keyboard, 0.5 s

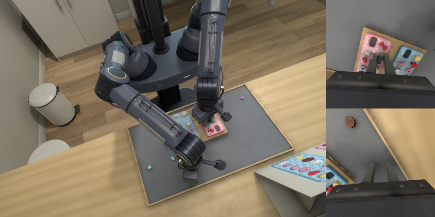R -21 800 246, 0 100 1, -18 1 -98, 29. L 50 775 438, 0 100 0, -83 0 -55, 17. Base. Camera 846, -14 82 55, 99 16 0

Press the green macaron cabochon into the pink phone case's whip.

L> f13 z6
